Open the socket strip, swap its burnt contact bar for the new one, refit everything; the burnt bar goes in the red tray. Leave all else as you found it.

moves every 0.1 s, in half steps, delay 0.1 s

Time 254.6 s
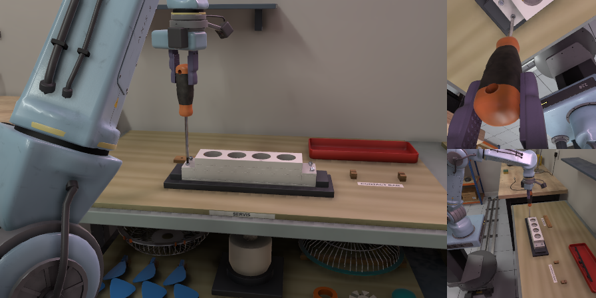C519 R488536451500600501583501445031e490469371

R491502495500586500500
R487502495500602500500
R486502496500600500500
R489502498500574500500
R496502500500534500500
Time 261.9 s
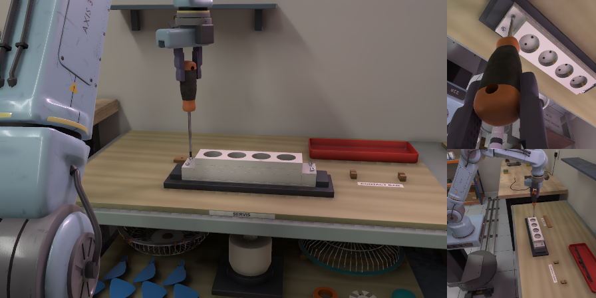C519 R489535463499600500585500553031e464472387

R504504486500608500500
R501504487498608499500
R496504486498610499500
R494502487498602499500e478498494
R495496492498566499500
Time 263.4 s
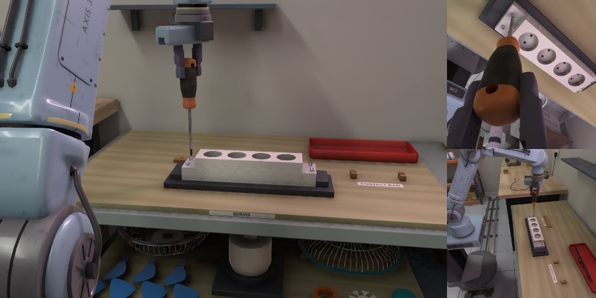C519 R488534464500600501557500582031e466473387

R489498507500392500500
R486498504500392500500
R486500501500394500500
R487500499500394500500
R486500496500392500500
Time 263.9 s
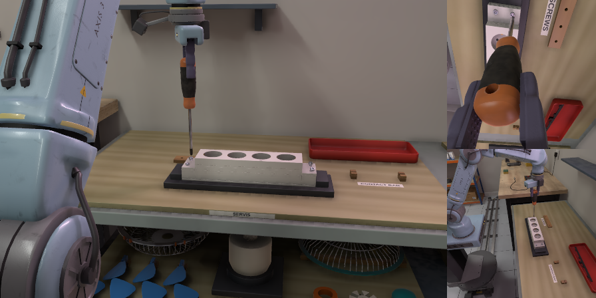C519 R485533465500600501459499591031e470472386

R486500492500394500500
R489500491498392499500
R493500489498394499500
R494500487500392500500
R496498486502392501500
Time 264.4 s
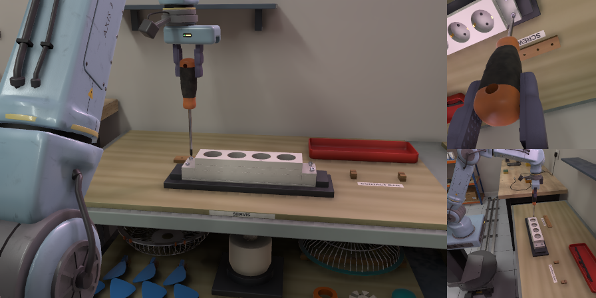C519 R482534462500600501401500513031e474471382

R501500487500394500500
R503500488500396500500e524496486
R504500486500398500500e526496488
R507500488500398500500
R508498491500398500500
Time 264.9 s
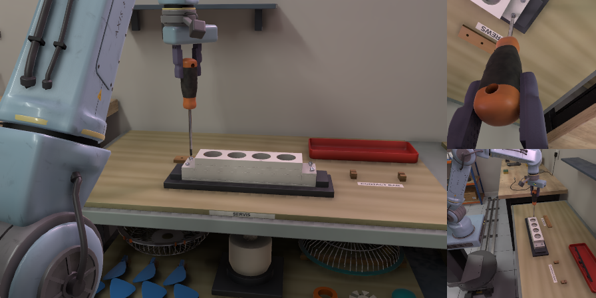C519 R483534459500600501435501424031e480470378

R511500493500396500500
R513500494500398500500
R514500496500398500500
R513500498500398500500
R513500501500398500500
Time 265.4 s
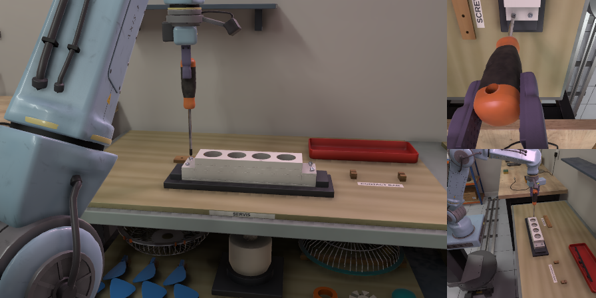C519 R486534458500600501526501404031e486470377

R513500505499398502500
R512500507499396502500
R509504505500424500500
R503510502500466500500
R501512503500492500500
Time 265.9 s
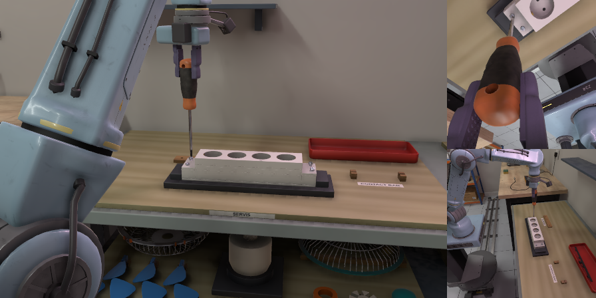C519 R489535459500600500584500446031e491473378

R500506500
hold
hold
R497504498500544500500
R491504495500588500500
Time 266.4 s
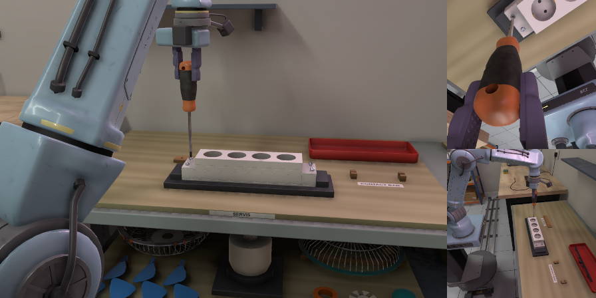C519 R489535459499600501577501436031e490473378

R487504495500604500500
R486504496500604500500
R485504498500604500500e479494499
R485504502500606500500
R486504504500606500500
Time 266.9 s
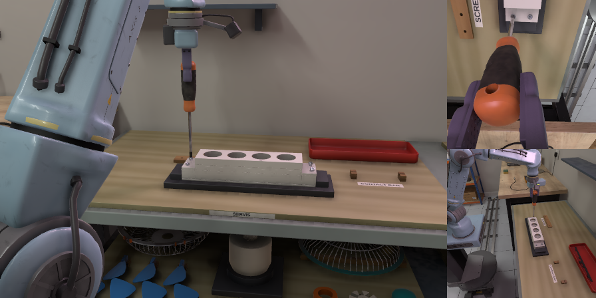C519 R485535458500600501492501400031e484470377

R486504508500606500500
R489504510500604500500
R491504511500606500500
R493504512500606500500
R496504514500608500500
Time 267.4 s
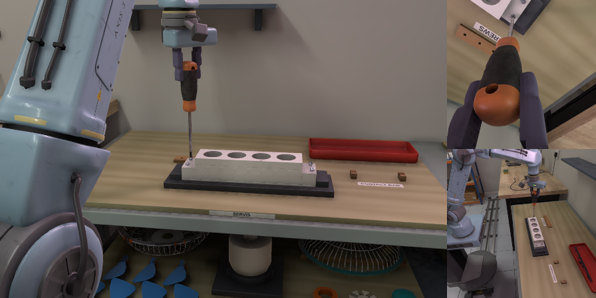C519 R482535460500600501418500443031e479470379

R498504515500606500500
R501504514500608500500
R504504514500610500500
R506504513500610500500
R509504512500612500500
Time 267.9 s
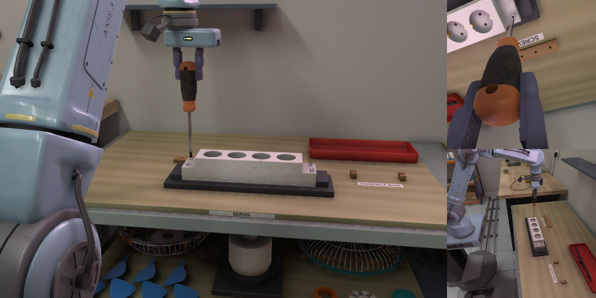C519 R483535464500600501413499549031e472472384

R510504511500608500500
R514504508500612500500e491506511
R513504505501614498500e490504508
R515504502500618500500
R514504499500616500500
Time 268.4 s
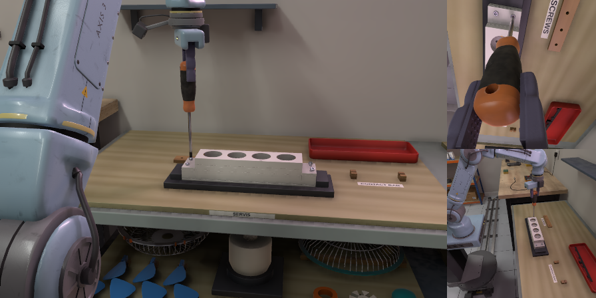C519 R486535465500600500498500600031e469473387

R515504495500612500500
R511504493501610498500
R511504490500610500500
R507504488500610500500
R505504487500612500500
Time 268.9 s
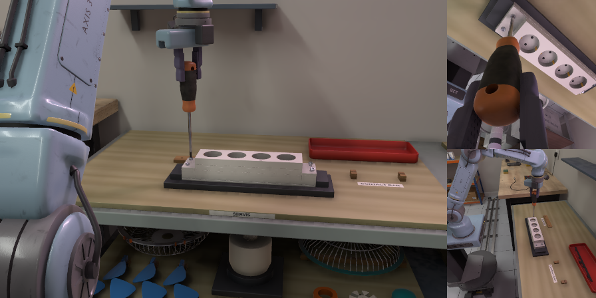C519 R489535463499600500585501553031e464473387

R501504487498610499500
R498504487498608499500
R496504486500610500500
R494502487500606500500
R495496492500568500500
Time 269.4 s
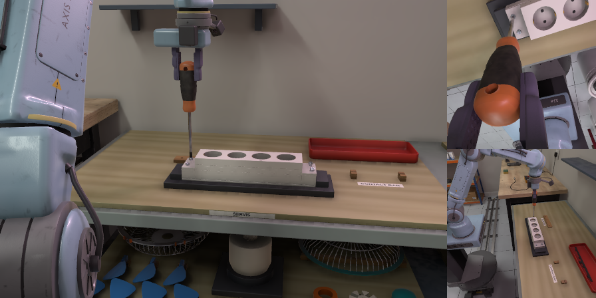C519 R489535459499600500590501457031e457472386

R497490498500524500500
R502488504500464500500
R507494509500418500500
R505498512500398500500
R502498515500392500500
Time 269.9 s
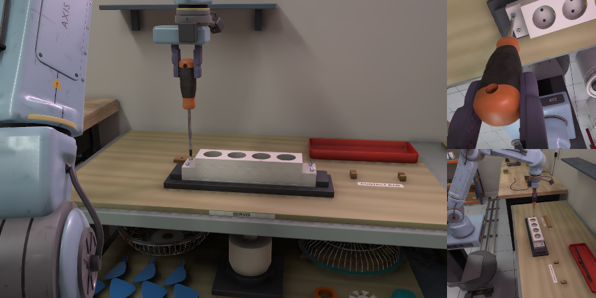C519 R490534460499600500599501484031e458472386

R499500513500390500500
R497500512500394500500
R495498513500396500500
R491500511499392502500e527502502
R489502510499394502500
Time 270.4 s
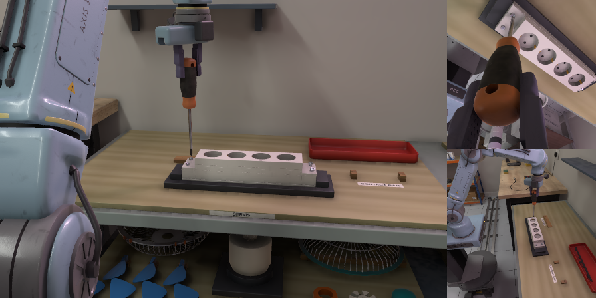C519 R488534464500600500556500583031e466473387

R489500507500394500500
R485500505500394500500
R486498501500392500500
R488498497500392500500
R487500495500394500500
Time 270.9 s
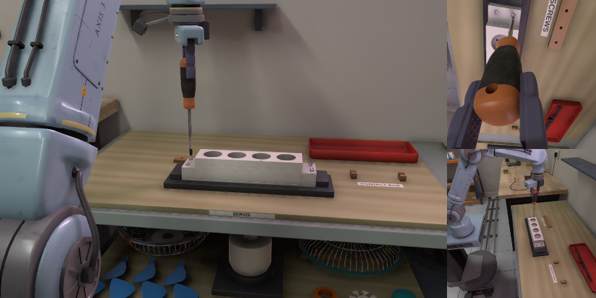C519 R485533465500600500459500591031e470472386

R487500495500392500500
R489500491500394500500
R493500489500394500500
R494500487500394500500
R496500486500392500500
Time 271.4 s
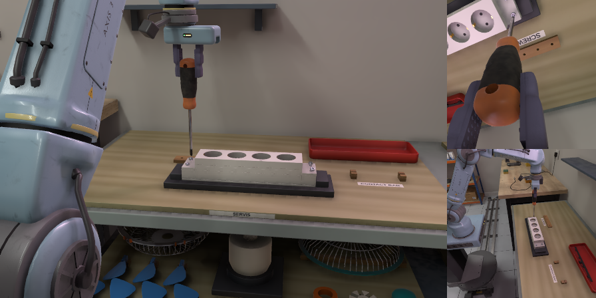C519 R482534463500600501401500513031e474471382

R499500486500394500500
R502500485500396500500
R505500487500396500500
R506500490500396500500
R510498492500398500500
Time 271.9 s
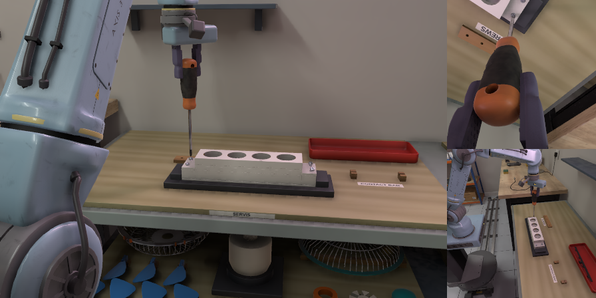C519 R483534459500600501428501430031e478470379

R511498493500400500500e528502491
R513500494500398500500
R514502496499398502500
R513500498499398502500
R513500501500396500500
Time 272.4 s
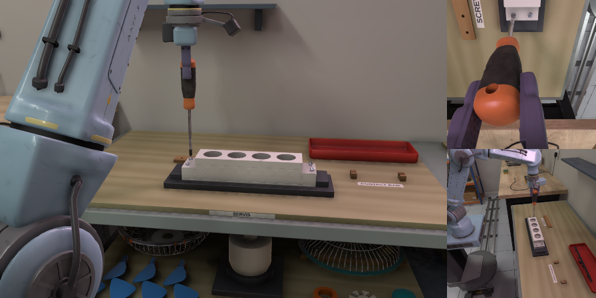C519 R486534458500600500527500404031e486471377

R511500504502398501500
R512500507500398500500
R510504506500424500500
R502510504500466500500
R499512502
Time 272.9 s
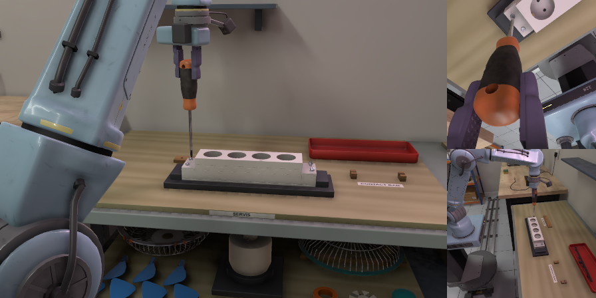C519 R489535459500600501584500446031e491473378

R500506500
hold
hold
R495504497500544500500
R492504493500588500500
R487504495500602500500
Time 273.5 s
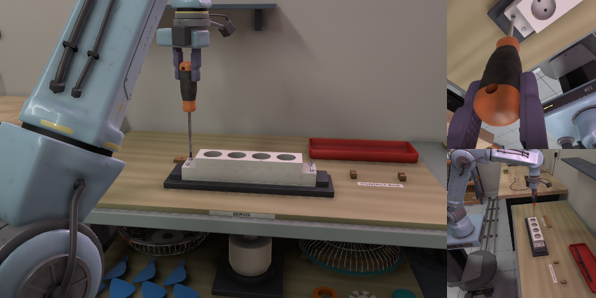C519 R489535459500600501577501436031e490472378

R486504496500602500500
R487504499500604500500
R485504502500606500500
R485504505500604500500
R486504508500606500500
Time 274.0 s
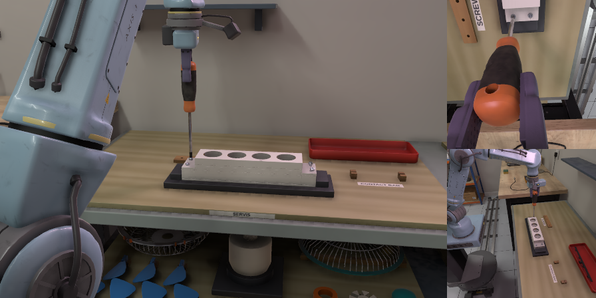C519 R485535458500600501482501402031e481470378

R489504510500604500500
R491504511500606500500e487502511
R493504512502606501500
R496504514502606501500
R498504515500608500500
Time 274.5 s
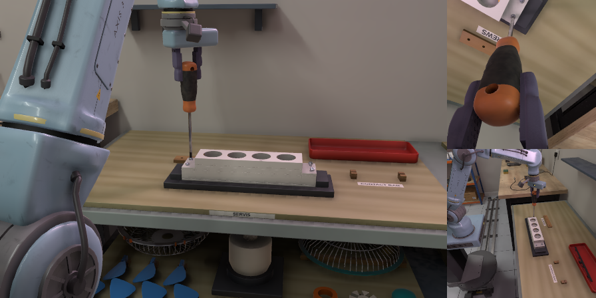C519 R482535460500600501408500460031e477470381

R500504516501610498500
R504504514501610498500
R508504514500610500500
R511504513502610501500
R510504511501610498500
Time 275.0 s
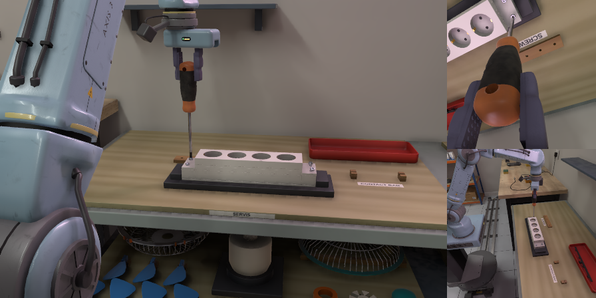C519 R483535464500600500418500557031e472472385

R512504507501612498500
R516504505501614498500
R516504500500614500500
R516504500500616500500
R515504495501614498500
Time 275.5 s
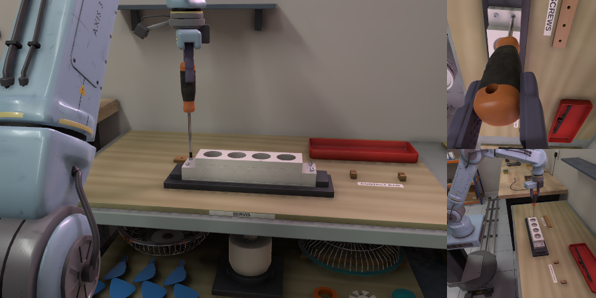C519 R487535465500600500508500600031e467473387

R511504493501612498500
R511504490501610498500e488498497
R509504489500612500500
R507504488500610500500
R501504487500608500500
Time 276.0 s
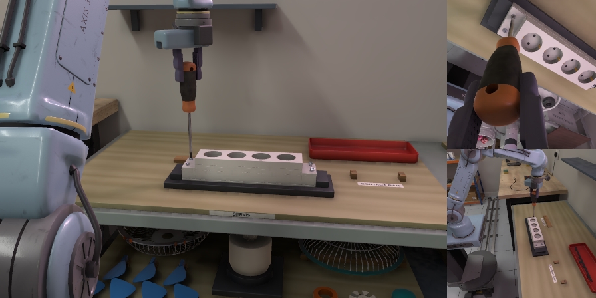C519 R490535463499600500590501544031e463472387

R499504486500610500500
R496504486500612500500
R494502487498606499500
R495496492500570500500
R498490496500522500500
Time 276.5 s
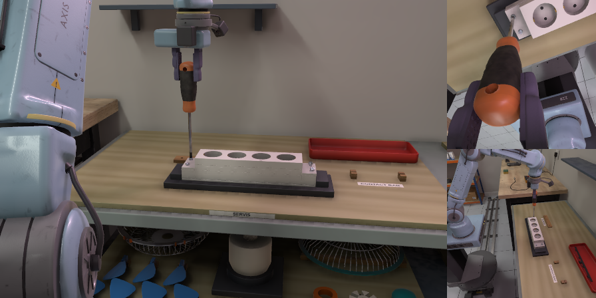C519 R489536459499600501587501451031e456472386

R502488504500464500500
R506494510500418500500
R506498513500398500500
R504500514500394500500
R499498513500392500500
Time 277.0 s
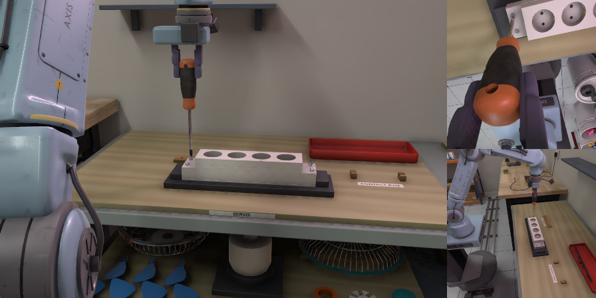C519 R490534461500600501600500505031e461472386

R496500514500392500500
R495500513500394500500
R491500511500392500500
R489500510499394502500
R487500506500392500500
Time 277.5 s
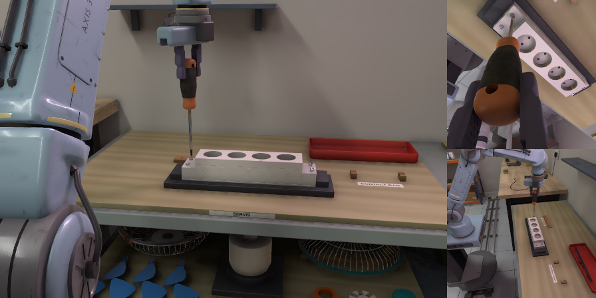C519 R488534464500600501556499583031e466473387

R486500504500390500500
R486498501500386500500
R487500499500388500500
R487500495500390500500
R486500492500390500500
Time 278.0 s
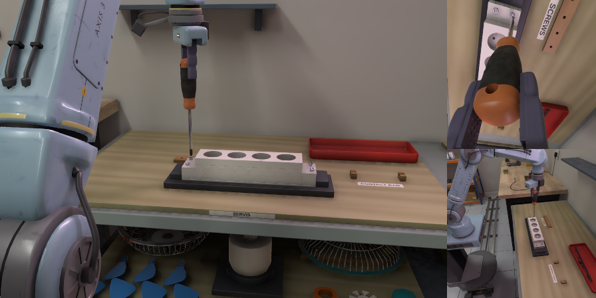C519 R484534465500600501447499585031e471472385

R489500491500394500500
R493500489500394500500
R494500487500392500500
R496500486500392500500
R499500486500394500500e524494484
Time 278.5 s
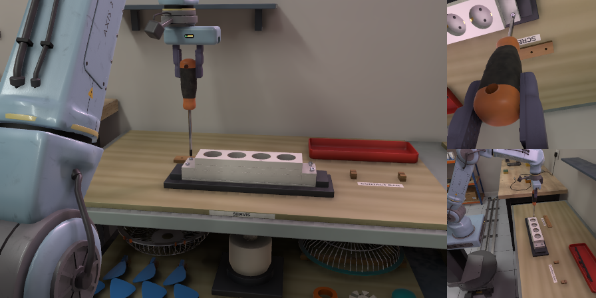C519 R482534462500600501400500509031e474471382

R504498486500394500500e526496483
R507498488500398500500
R506500490500398500500
R509500489502398501500
R512500491502398501500
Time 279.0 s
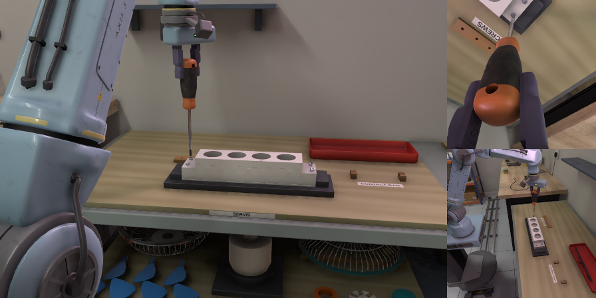C519 R483534459500600500438500421031e480470379

R514500496500398500500
R513500498500398500500
R514500499500398500500
R513500501500398500500
R512500507500398500500
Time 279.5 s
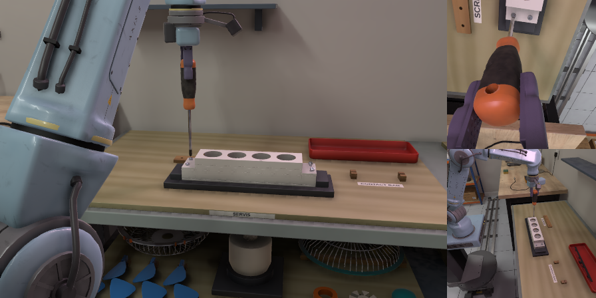C519 R487534458500600501539501408031e487471377

R512500507500400500500
R509506505500434500500
R503512502500474500500
R500510500500494500500
R500504500
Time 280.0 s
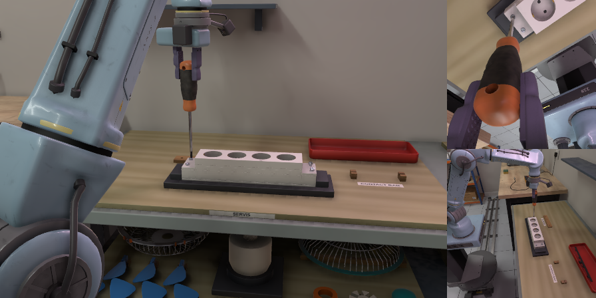C519 R489535459500600501584501446031e491473378

hold
hold
R495504497500544500500
R490504494500586500500
R487504495500602500500
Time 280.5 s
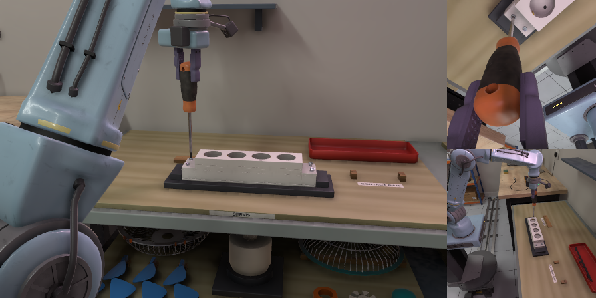C519 R488535458500600501564501423031e488472378

R488504497500604500500
R487504499500604500500
R485504502500604500500
R485504505500606500500e481498505
R486504508500604500500e484500507
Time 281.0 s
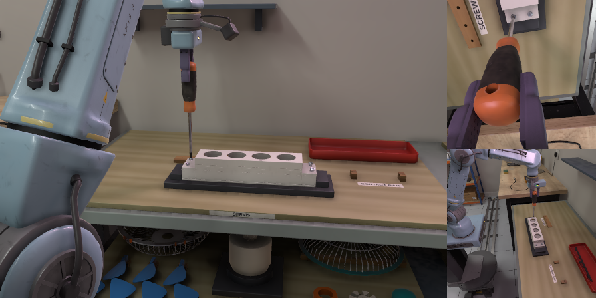C519 R484535458500600501472501404031e482470378

R489504510502606501500
R491504511502604501500
R492504514500606500500
R494504515500604500500
R498504515502608501500
